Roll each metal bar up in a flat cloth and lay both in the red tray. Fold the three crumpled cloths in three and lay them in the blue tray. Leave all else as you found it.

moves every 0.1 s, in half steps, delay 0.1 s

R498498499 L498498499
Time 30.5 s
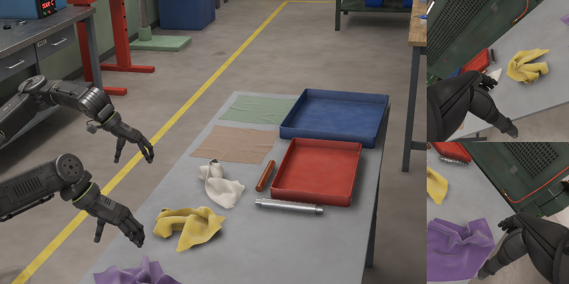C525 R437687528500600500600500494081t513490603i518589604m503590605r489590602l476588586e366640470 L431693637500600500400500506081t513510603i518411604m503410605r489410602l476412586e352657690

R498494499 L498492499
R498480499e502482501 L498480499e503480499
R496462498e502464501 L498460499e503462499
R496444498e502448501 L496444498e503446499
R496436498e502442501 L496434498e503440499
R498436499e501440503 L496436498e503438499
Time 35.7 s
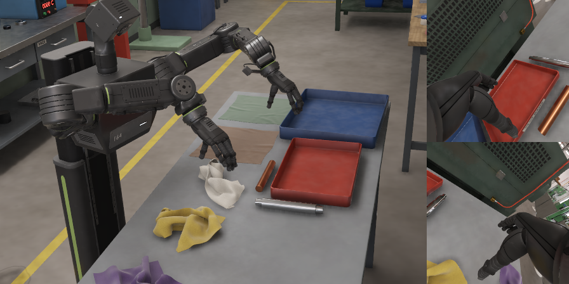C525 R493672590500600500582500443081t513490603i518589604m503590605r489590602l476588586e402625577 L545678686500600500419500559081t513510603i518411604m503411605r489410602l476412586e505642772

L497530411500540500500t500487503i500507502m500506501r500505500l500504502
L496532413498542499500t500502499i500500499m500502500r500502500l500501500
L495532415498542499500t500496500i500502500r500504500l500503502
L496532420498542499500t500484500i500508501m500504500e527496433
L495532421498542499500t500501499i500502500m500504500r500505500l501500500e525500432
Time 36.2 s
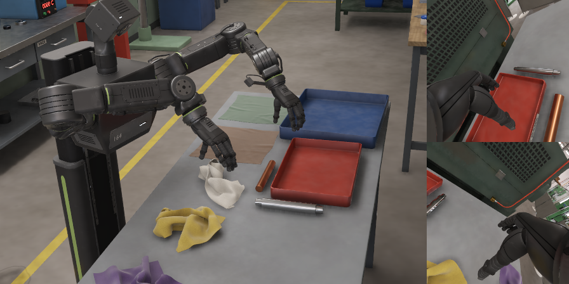C525 R493672590500600500582500443081t513490603i518589604m503590605r489590602l476588586e402625577 L545685668499600501438499578072t513501606i518418606m503416605r490417602l476417588e511640760

L496534424498542499500t500504498i500502499m500505500l500501501e524506434
L495534426498542499500t500507498m500504500r500504500l500501501e523512432
L495534430498542499500t500501499i500501499m500504500r500503500l500501500
L495534435498544499500t500493501i500504501r500504500l500504502
L496534439498544499500t501477499i500512501m500507500l500505502
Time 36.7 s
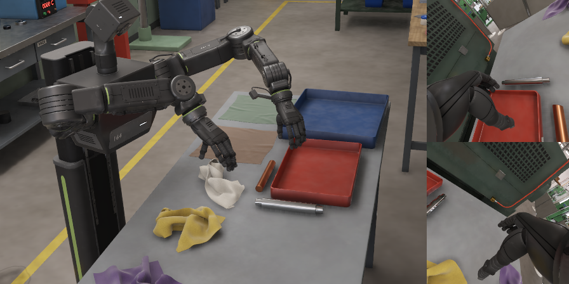C525 R493672590500600500582500443081t513490603i518589604m503590605r489590602l476588586e402625577 L544692653499600501464499593064t513498605i518422605m503422605r490422602l476419589e516641746

L495536441498542499500t500497500i500505500m500504500r500504500
L493536445498542499500t500501499i500501499m500504500r500503500l500504501
L494536447498540499500i500499499r500503500l500503501
L495536452498536499500m500502500
L495536456498530499500t500501500i500501500m500500499r500502500l500502500
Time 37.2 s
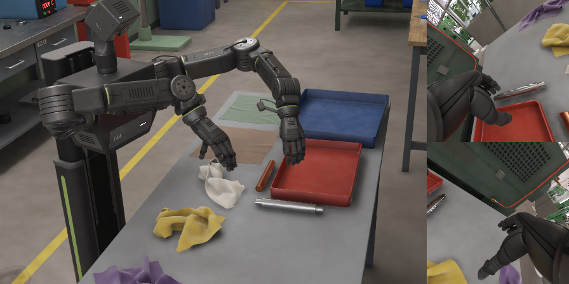C525 R493672590500600500582500443081t513490603i518589604m503590605r489590602l476588586e402625577 L544699641500600501493499600051t513492605i518428605m503428606r490427602l477426592e519648734

L494538458498524499500t500499500i500501500m500501500r500501500
L493538460498522499500t500499500r500501500
L494538463498522499500t500493500i500504500m500502500r500501500
L495538465500522500500t500499500i500501500l500501500
L495538467500522500500t500493500i500504500m500503500r500501500e493526447
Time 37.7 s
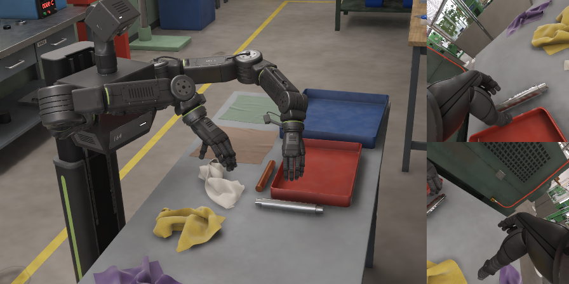C525 R493672590500600500582500443081t513490603i518589604m503590605r489590602l476588586e402625577 L543707632500600500512500599049t513491605i518430605m503429605r490429602l477428592e520655723

L494538469500520500500t500501500i500500501m500501500r500501500e493528447
L494538473498520499500i500500501r500501500
L494536478498520499500i500499500
L495528487
L497514492501508498500
